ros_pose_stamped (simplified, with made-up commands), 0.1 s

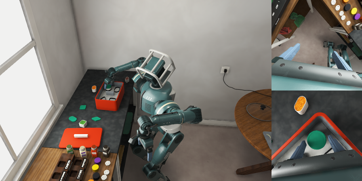R 245 -602 106, 16 -32 -93, -89 -45 0, 75. L 345 468 368, 0 0 -100, 0 -100 0, 110. Base. Camera 687 1197 1351, -31 -75 -58, -92 39 -2
right_pose: {position: {x: 0.2454, y: -0.6016, z: 0.1063}, orientation: {x: 0.836, y: -0.518, z: 0.155, w: 0.094}}
right_gripper: {position: 0.0753}
left_pose: {position: {x: 0.3454, y: 0.4681, z: 0.3677}, orientation: {x: -1.000, y: 0.000, z: 0.000, w: 0.000}}
left_gripper: {position: 0.1100}
base: {forward: 0.0000, left: 0.0000, turn_left: 0.000}

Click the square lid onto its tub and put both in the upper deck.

right_pose: {position: {x: 0.2465, y: -0.6011, z: 0.1149}, orientation: {x: 0.832, y: -0.525, z: 0.150, w: 0.093}}
left_pose: {position: {x: 0.3454, y: 0.4682, z: 0.3677}, orientation: {x: -1.000, y: 0.000, z: 0.000, w: 0.000}}
